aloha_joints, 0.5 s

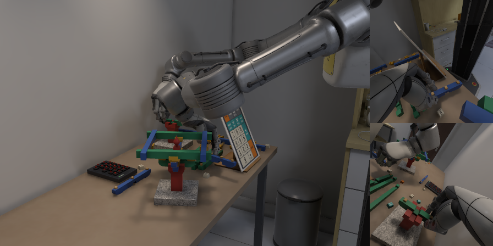R joints 52 39 -51 82 90 -56 -39, 700 -117 896, 0 10 -99, 24 97 10, 13, tips 16 33 135, 25 62 136, 7 62 135, -11 47 60. L joints 54 37 -68 98 101 -81 -44, 468 94 851, -31 29 -90, 46 88 13, 10, tips 16 -37 134, 26 -63 135, 6 -62 135, -11 -45 62. Torso joints 794. Base. Camera 266 1170 1288, 25 -92 -29, -97 -26 0
[0.950, 0.651, -1.188, 1.712, 1.758, -1.419, -0.768, 0.09, 0.016, -0.037, 0.134, 0.026, -0.063, 0.135, 0.006, -0.062, 0.135, -0.011, -0.045, 0.062, 0.905, 0.685, -0.890, 1.426, 1.572, -0.985, -0.688, 0.12, 0.016, 0.033, 0.135, 0.025, 0.062, 0.136, 0.007, 0.062, 0.135, -0.011, 0.047, 0.060, 0.794, 0.000, 0.000, 0.000]

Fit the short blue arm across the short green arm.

[0.983, 0.715, -1.087, 1.594, 1.837, -1.342, -0.624, 0.00, 0.016, -0.050, 0.130, 0.025, -0.056, 0.133, 0.006, -0.056, 0.132, -0.011, -0.045, 0.061, 0.909, 0.691, -0.887, 1.437, 1.572, -0.990, -0.678, 0.27, 0.015, 0.027, 0.134, 0.025, 0.071, 0.135, 0.007, 0.072, 0.135, -0.011, 0.046, 0.066, 0.795, 0.000, 0.000, 0.000]
